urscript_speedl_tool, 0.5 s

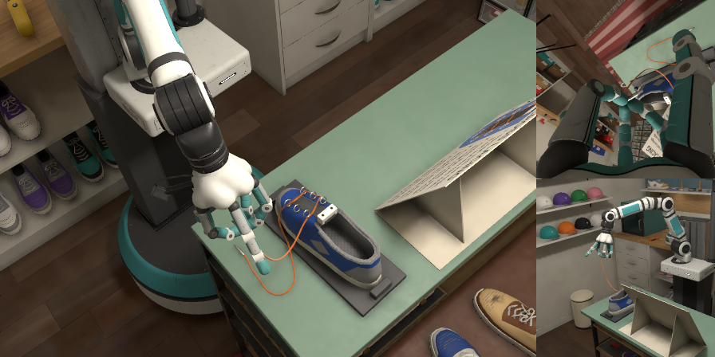R -109 821 484, 23 94 -25, 75 0 66, 2, tips 0 -8 134, 94 -30 143, 7 8 134, -6 7 134, -99 -32 140. Base. Camera 1114, -7 81 58, 100 8 0

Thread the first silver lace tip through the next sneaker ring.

speedl(in_tool([0.013, -0.012, -0.020, 0.03, -0.05, -0.08]), a=5)
rq_move(255)
set_thumb([0.000, 0.000, 0.000])
set_index([0.000, 0.000, 0.000])
set_middle([0.000, 0.000, 0.000])
set_ring([0.000, 0.000, 0.000])
set_little([0.000, 0.000, 0.000])
set_base([0.000, 0.000, 0.000])
